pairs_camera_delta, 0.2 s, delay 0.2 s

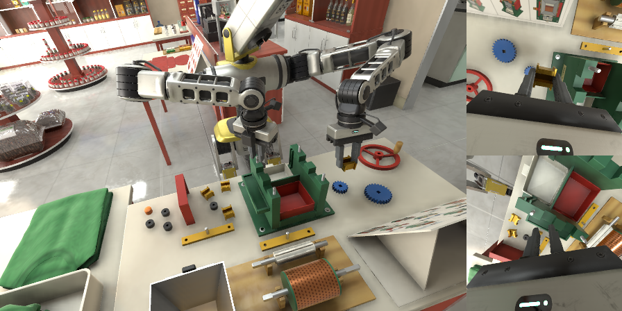R 72 0 681, 13 70 70, 82 32 -47, 18. L 339 19 681, 15 88 46, -98 19 -6, 35. Base. Camera 661, -11 -77 -63

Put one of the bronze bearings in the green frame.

R: position x=-48 y=-1 z=+44 rotation rx=+0.4 ry=-12.5 rz=-11.9 | L: position x=-82 y=+7 z=-3 rotation rx=-0.5 ry=-3.5 rz=-2.6 grip=-10 | base forward=+0 left=+0 turn_left=+0.0
